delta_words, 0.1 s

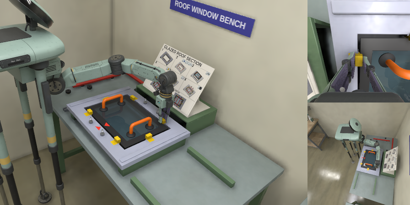R 120 841 1178, 0 100 0, -78 0 -63, 19. Base. Camera 953, 5 53 85, 100 -8 0

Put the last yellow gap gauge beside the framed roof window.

R down 5 tipaway 0 close 8 B500500500
